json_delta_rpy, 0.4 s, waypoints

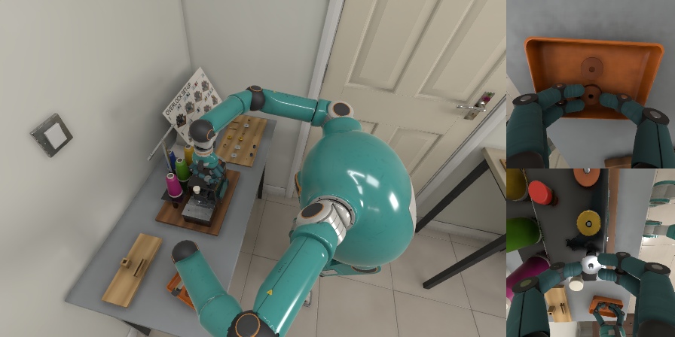R 494 89 172, 1 0 -100, -100 -7 -1, 19, tips 0 -19 129, 12 17 130, -12 17 130. L 413 398 12, 1 0 -100, 97 -23 1, 19, tips 0 20 130, 12 -16 131, -12 -16 131. Base. Camera 179 618 918, 17 -64 -75, -95 -30 4

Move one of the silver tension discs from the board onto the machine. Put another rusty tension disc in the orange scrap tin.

{"right": {"position": {"x": -0.2, "y": 0.0, "z": -23.4}, "rotation": {"roll": 0.1, "pitch": 0.0, "yaw": 0.0}, "grip": 0.03, "thumb": {"thumb_x": 0.0, "thumb_y": 2.4, "thumb_z": -1.6}, "index": {"index_x": 0.0, "index_y": -1.9, "index_z": -0.8}, "middle": {"middle_x": 0.0, "middle_y": -2.0, "middle_z": -0.7}}, "left": {"position": {"x": 0.0, "y": 0.0, "z": -2.0}, "rotation": {"roll": 0.0, "pitch": -0.1, "yaw": 0.0}, "grip": 0.03, "thumb": {"thumb_x": 0.0, "thumb_y": -8.9, "thumb_z": -5.0}, "index": {"index_x": 0.0, "index_y": 5.8, "index_z": -2.3}, "middle": {"middle_x": 0.0, "middle_y": 5.2, "middle_z": -2.3}}}
